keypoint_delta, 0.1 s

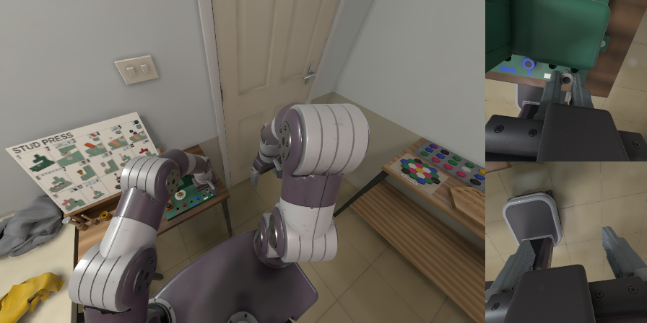R 91 543 368, 0 100 0, 86 0 52, 94. L -171 697 391, -5 100 7, 85 1 52, 18. Base. Camera 738, 0 77 64, 100 0 0

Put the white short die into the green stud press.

R500500500 L510510506496500498509500506 B500500500
